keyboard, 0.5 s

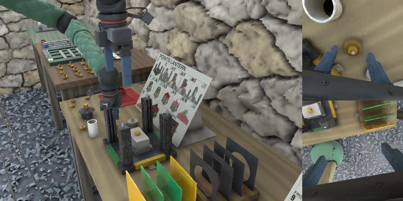R -94 251 692, 0 100 0, 46 0 -89, 110. L -188 609 1080, 0 100 0, 33 0 94, 58. Camera 660, -2 43 90, 100 4 0

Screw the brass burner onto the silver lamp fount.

L> f28 s1
